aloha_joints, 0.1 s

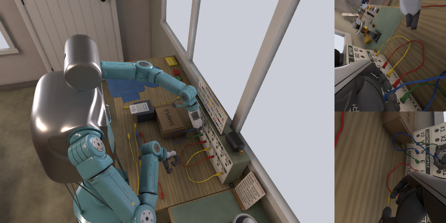R joints 40 48 -63 133 12 -87 17, 418 -215 822, 22 -51 -83, 75 63 -19, 12, tips 17 28 106, 17 67 107, 6 43 74. L joints 88 4 -84 62 78 -57 -38, 599 -51 898, 31 18 -93, -5 98 18, 2, tips 18 -35 107, 18 -58 107, 6 -46 62. Torso joints 273. Base. Camera 203 -693 1800, 22 65 -73, 96 -29 3
[1.529, 0.074, -1.475, 1.079, 1.369, -0.996, -0.660, 0.02, 0.018, -0.035, 0.107, 0.018, -0.058, 0.107, 0.006, -0.046, 0.062, 0.703, 0.846, -1.101, 2.320, 0.215, -1.515, 0.299, 0.13, 0.017, 0.028, 0.106, 0.017, 0.067, 0.107, 0.006, 0.043, 0.074, 0.273, 0.000, 0.000, 0.000]

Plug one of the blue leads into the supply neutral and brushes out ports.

[1.520, 0.061, -1.451, 1.028, 1.430, -1.023, -0.747, 0.00, 0.018, -0.041, 0.104, 0.020, -0.054, 0.105, 0.006, -0.046, 0.062, 0.704, 0.846, -1.101, 2.320, 0.215, -1.516, 0.299, 0.13, 0.017, 0.028, 0.106, 0.017, 0.067, 0.107, 0.007, 0.044, 0.075, 0.273, 0.000, 0.000, 0.000]
